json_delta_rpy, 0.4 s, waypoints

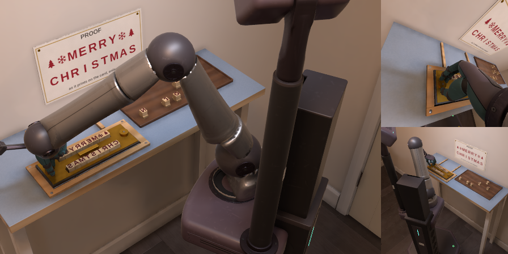R 519 177 33, 1 0 -100, 61 -80 1, 14, tips 8 32 123, 24 61 125, 7 63 125, -10 41 57, -22 41 52. Base. Camera -205 874 1013, 31 -68 -66, -90 -43 2

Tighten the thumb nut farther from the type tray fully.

{"arm": {"position": {"x": -0.3, "y": -0.7, "z": 0.2}, "rotation": {"roll": 0.2, "pitch": 0.5, "yaw": -2.0}, "grip": 0.00, "thumb": {"thumb_x": 18.1, "thumb_y": 36.0, "thumb_z": -17.0}, "index": {"index_x": -2.9, "index_y": -15.9, "index_z": -6.0}, "middle": {"middle_x": -1.1, "middle_y": -17.3, "middle_z": -8.3}, "ring": {"ring_x": -1.0, "ring_y": 1.4, "ring_z": -1.3}, "little": {"little_x": 0.4, "little_y": -0.2, "little_z": 0.5}}, "base": {"forward": 0.1, "left": 0.1, "turn_left": 0.0}}
